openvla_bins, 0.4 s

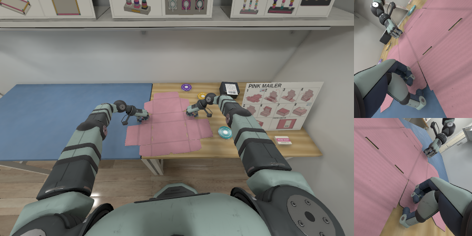R 94 -10 830, -4 56 83, -100 -7 0, 10, tips 13 9 91, 16 26 70, 5 37 62, -8 34 56. L -216 18 810, 3 56 83, -96 26 -14, 9, tips 13 -9 91, 16 -26 70, 5 -37 62, -8 -34 55. Base. Head -6 55. Camera 675, 0 -57 -82

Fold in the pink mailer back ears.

125 123 123 128 128 128 29 128 128 128 128 128 128 128 128 128 128 128 128 131 123 124 128 128 128 27 128 128 128 128 128 128 128 128 128 128 128 128 128 128 128 128 128
